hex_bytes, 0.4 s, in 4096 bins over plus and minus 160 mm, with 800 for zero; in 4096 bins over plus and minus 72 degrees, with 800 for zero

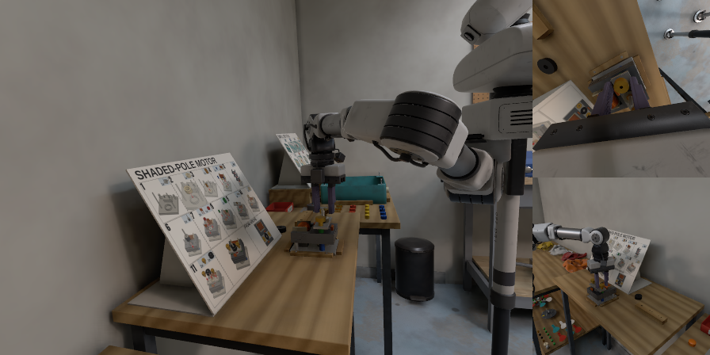R 144 205 810, 0 100 0, 84 0 -55, 31. Base. Camera 304, -1 13 99, 100 7 0

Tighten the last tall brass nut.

8008008008017FD8B4DE1800800800
